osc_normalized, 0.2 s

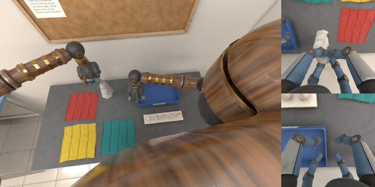R 473 -191 959, 0 0 -100, 92 39 0, 61, tips 0 -40 178, 40 0 179, 0 40 179, -40 0 179. L 633 42 1137, 1 0 -100, -39 92 -1, 4, tips 0 12 175, 11 3 175, -2 -12 175, -10 0 174. Base. Head -28 64. Camera 92 -30 1861, 38 -20 -90, -46 -89 0

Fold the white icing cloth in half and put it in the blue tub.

[0.000, 0.000, 0.000, 0.000, 0.000, 0.000, 0.37, 0.000, 0.000, 0.000, 0.000, 0.000, 0.000, 0.000, 0.000, 0.000, 0.000, 0.000, 0.000, -0.055, 0.038, 0.102, 0.000, 0.000, 0.000, 1.00, 0.000, 0.000, 0.000, 0.000, 0.000, 0.000, 0.000, 0.000, 0.000, 0.000, 0.000, 0.000, 0.000, 0.000, 0.000, 0.000, 0.000]
